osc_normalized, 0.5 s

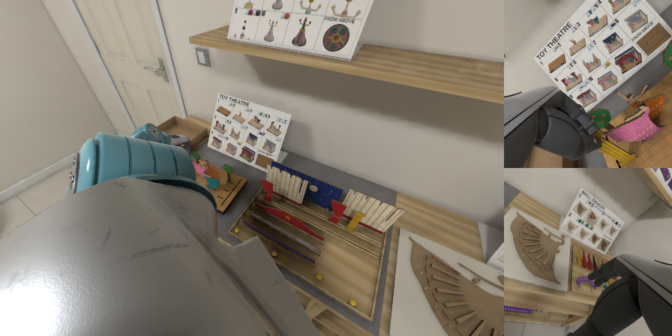R 395 -339 1074, 0 0 -100, 100 0 0, 96, tips 15 -12 123, 21 106 124, 4 106 125. L 151 775 904, 7 7 -100, -83 -55 -10, 0, tips 15 -40 124, 22 -53 125, 4 -54 125. Base. Head 60 45. Camera 74 70 1487, 35 61 -71, 87 -50 0

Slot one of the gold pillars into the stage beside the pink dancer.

[0.000, 0.000, 0.000, 0.000, 0.000, 0.000, -1.00, 0.000, 0.000, 0.000, 0.000, 0.000, 0.000, 0.000, 0.000, 0.000, 0.005, 0.005, -0.058, -0.006, 0.003, -0.008, 1.00, -0.005, 0.025, 0.008, -0.001, -0.017, 0.006, -0.002, -0.007, -0.001, 0.000, 0.000, 0.000, 0.000, 0.000]
